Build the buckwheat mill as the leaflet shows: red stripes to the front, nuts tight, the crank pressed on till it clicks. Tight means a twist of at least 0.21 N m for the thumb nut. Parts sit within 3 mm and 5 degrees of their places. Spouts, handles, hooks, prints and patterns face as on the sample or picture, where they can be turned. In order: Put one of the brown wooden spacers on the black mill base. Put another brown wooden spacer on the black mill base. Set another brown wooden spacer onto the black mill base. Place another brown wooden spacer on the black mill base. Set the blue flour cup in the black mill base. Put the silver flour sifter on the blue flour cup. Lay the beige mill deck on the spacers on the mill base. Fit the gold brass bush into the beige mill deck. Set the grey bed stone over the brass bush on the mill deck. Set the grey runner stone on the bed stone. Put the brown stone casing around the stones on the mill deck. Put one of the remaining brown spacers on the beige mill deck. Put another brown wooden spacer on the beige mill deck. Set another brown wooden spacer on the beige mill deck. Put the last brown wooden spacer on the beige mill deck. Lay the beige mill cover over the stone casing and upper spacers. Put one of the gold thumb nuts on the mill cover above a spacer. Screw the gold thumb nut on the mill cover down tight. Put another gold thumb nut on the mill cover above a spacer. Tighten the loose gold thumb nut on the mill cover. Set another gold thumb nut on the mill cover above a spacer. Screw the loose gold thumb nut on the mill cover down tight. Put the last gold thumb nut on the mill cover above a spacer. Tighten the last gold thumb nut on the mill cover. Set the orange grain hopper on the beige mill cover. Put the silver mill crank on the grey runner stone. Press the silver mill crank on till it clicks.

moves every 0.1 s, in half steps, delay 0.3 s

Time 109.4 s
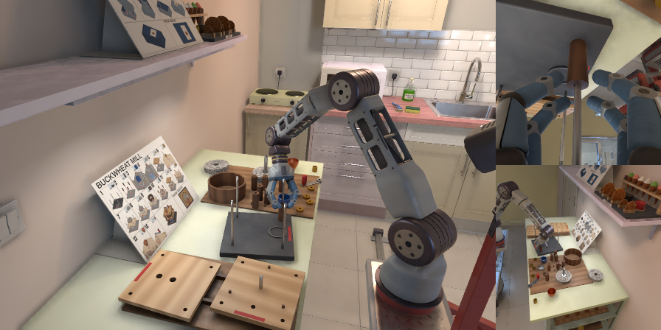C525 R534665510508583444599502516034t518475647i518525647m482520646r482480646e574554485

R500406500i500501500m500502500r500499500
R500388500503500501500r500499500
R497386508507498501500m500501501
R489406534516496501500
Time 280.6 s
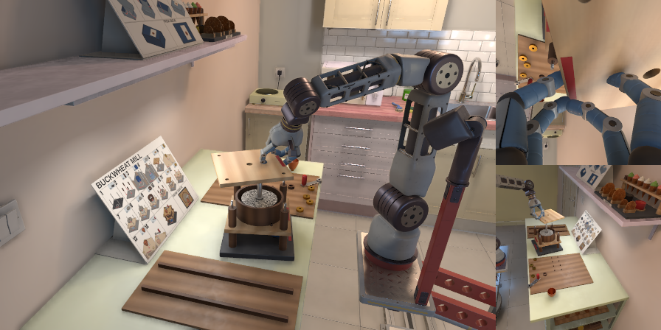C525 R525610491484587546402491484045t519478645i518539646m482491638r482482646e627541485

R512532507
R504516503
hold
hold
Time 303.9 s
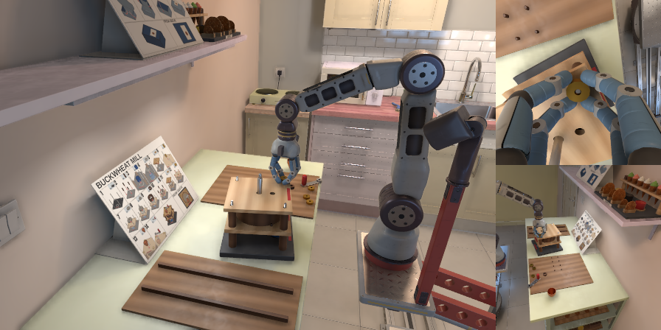C525 R533639513500600500587500450009t519485647i518511647m482510647r482491647e618542487

R500498500500626500500m500484492r500516492
R500498500500626500500t500510496i500483492m500484492r500516492
R498498501500628500500
R500496500500628500500
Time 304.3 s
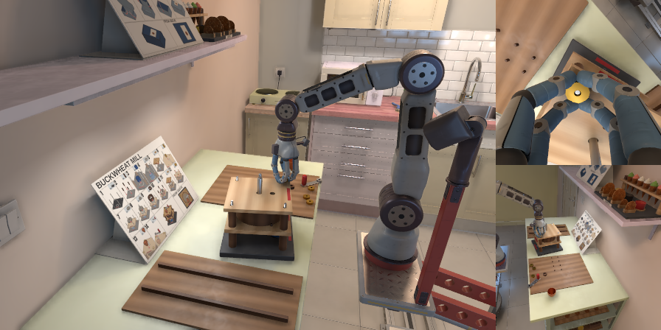C525 R533639513500600500537500407000t519491644i518505645m482504644r482496645e618542487

R500498500500628500500t499509496
R501498502500628500500i500484491m500485492r500517491
R503498501500628500500
R502498499500628500500
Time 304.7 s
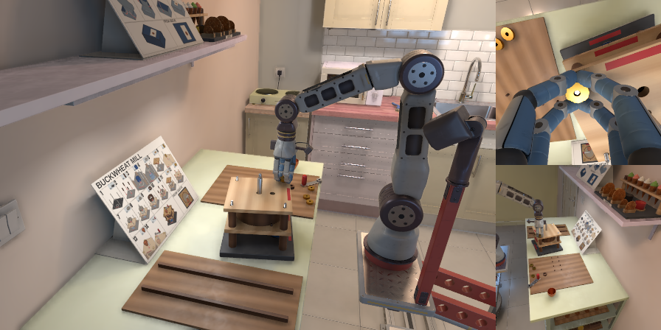C525 R533639513500600500451500413000t519493644i518504645m482504644r482496645e618542487

R502496499500628500500
R502496499500628500500
R502498499500628500500
R501498497500628500500
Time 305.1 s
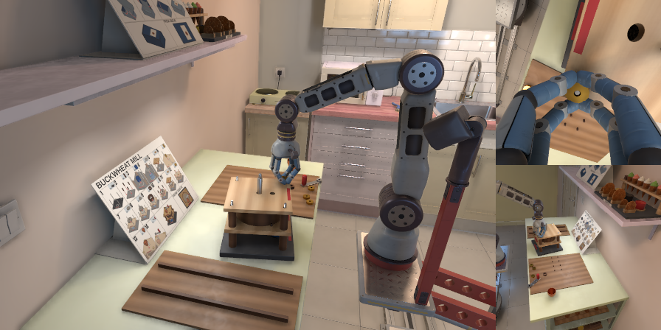C525 R533639513500600500401500484000t519493644i518504645m482504645r482496645e618542487

R501496497500628500500
R501496497500626500500
R501496497500626500500
R500496496500628500500
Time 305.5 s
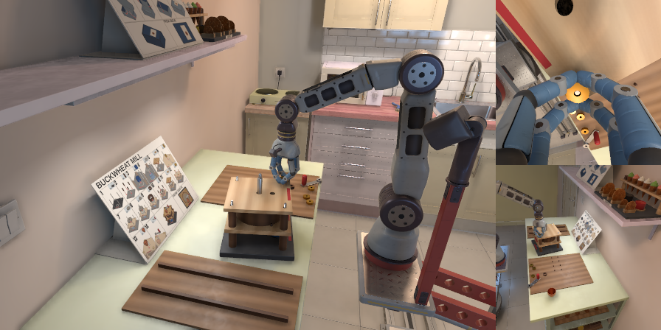C525 R533639513500600500426500567000t519493644i518504645m482504645r482496645e618542487

R498496496500628500500
R498496496500628500500
R498496496501628502500
R498496496501628502500
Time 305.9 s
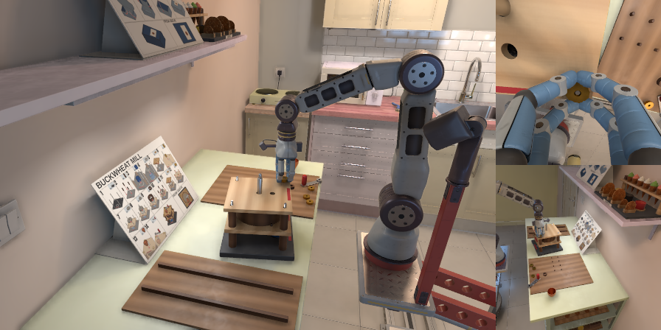C525 R534639513501600500506500600000t519493644i518504645m482504645r482497645e618542487

R497496499500628500500i500484492m500484492r500515492
R497496499500628500500t499504498i500490495m500490495r500509495
R497496499500620500500t499496501i500503500m500503500r500496500
R497496499501578502500t499490502i500512501m500512501r500487501
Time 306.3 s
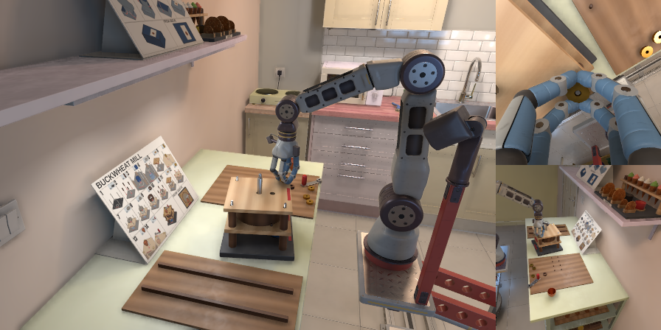C525 R534639513500600500582500558000t519493644i518504645m482504645r482497645e618542487

Rt499490502i500513501m500513501r500486501
Rt500491502i500512501m500513502r500486502
Rt500497501i500508501m500506501r500493501
R500500500500492500500i500501500m500501500r500499500
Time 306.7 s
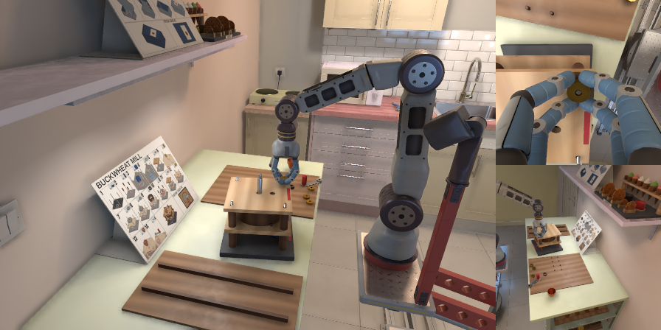C525 R533639513500600500600500493009t518487646i518511646m482511645r482490645e618542487

R500500500500450500500t500501500
R500500500500404500500i500498500r500502500
R500500500499380498500m500499500
R500500500499374498500i500499500
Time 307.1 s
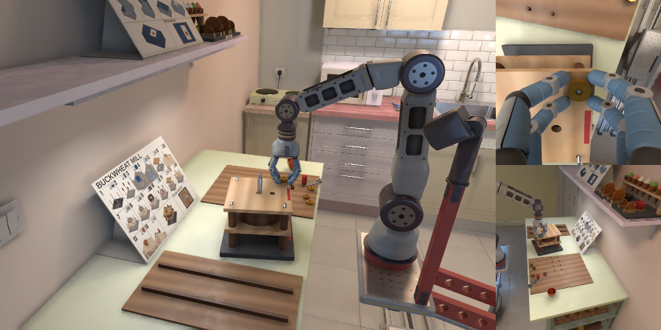C525 R533639513500600500600500498022t518482647i518520647m482519647r482481646e618542487

R500500500500372500500
R500500500500372500500
R500500500500374500500
R500502500500374500500
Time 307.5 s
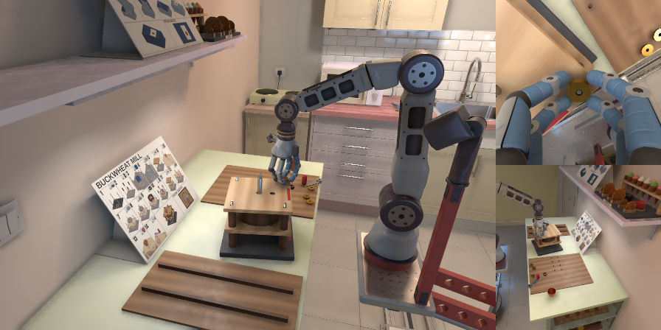C525 R533639513501600500568500573020t518482647i518518647m482518646r482483647e618542487

R502500499498372501500
R500500500500372500500
R500500500500372500500
R500500500500372500500
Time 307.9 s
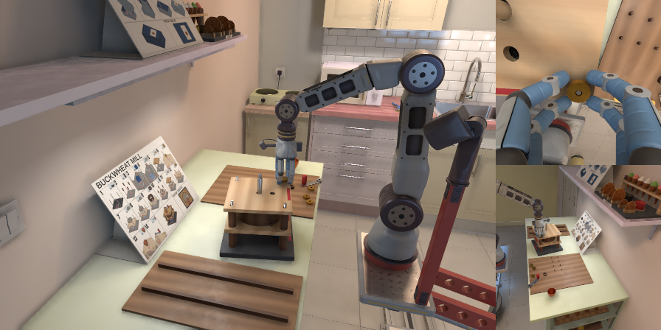C525 R533639513500600500486500599020t518482647i518518647m482518646r482483647e618542487

R500500500500374500500
R500500500500374500500
R500500500500372500500
R500500500500372500500
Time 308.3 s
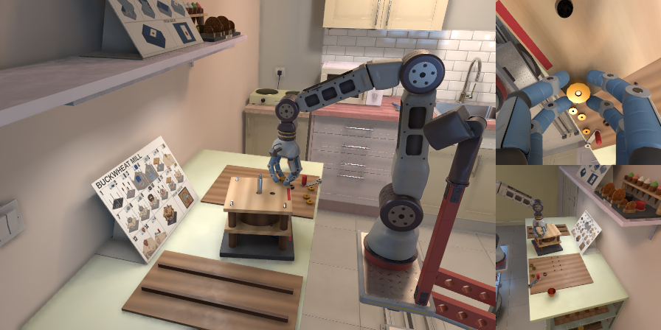C525 R533639513500600500414500551020t518482647i518518647m482518646r482483647e618542487

R500500500500372500500
R500500500502372499500
R500500500502374499500
R500500500500374500500
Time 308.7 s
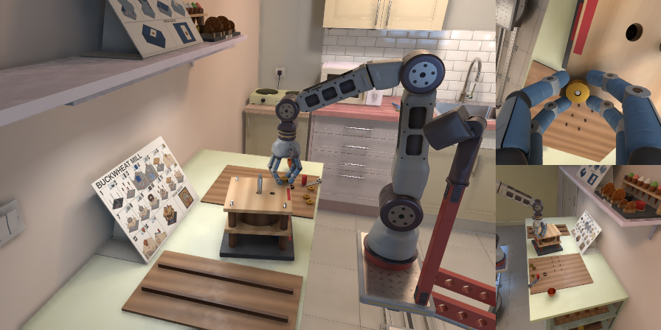C525 R533639513500600500407500464020t518482647i518518647m482518646r482483647e618542487

R500500500499372498500
R500500500500372500500
R500500500500372500500
R500500500500374500500t500503499i500498500m500499500r500502500
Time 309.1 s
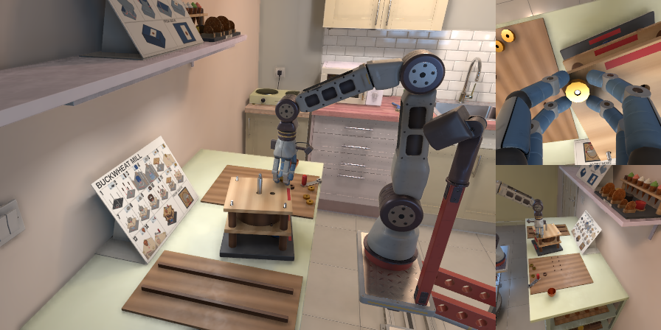C525 R533639513500600500469500405020t518482647i518518647m482518646r482483647e618542487

R500500500500374500500t500506499i500495500m500495500r500505500
R500500500500380500500i500495500
R500500500500422500500t500504500i500495500m500495500r500505500
R500500500500468500500t500499500i500495500m500495500r500505500
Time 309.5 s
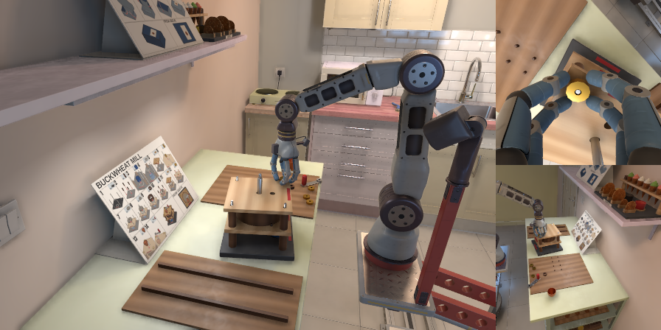C525 R533639513500600500555500417018t518484647i518517647m482517646r482484647e618542487

Ri500495500m500495500r500505500
Ri500494500m500495500r500505500
R500500500500508500500t500502499i500496498m500496498r500504498
R500500500500550500500t500508498i500489495m500490495r500511495
